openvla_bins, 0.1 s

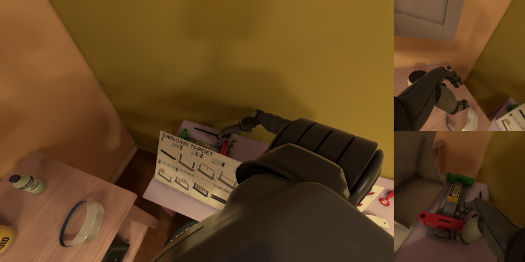R 149 76 837, -16 86 48, -89 -33 30, 37, tips 15 21 124, 23 73 125, 6 73 125, -10 40 66, -21 40 59. L -497 249 353, 48 -21 86, 82 47 -34, 38, tips 15 -20 124, 24 -73 126, 6 -73 125, -10 -40 66, -21 -39 59. Base. Head -40 54. Camera 774, 0 -58 -81

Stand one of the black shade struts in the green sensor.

128 127 127 124 133 133 98 128 128 128 128 128 128 128 128 128 128 128 128 128 128 128 128 128 128 128 128 128 101 128 128 128 128 128 128 128 128 128 128 128 128 128 128 128 128 128 128 128 128
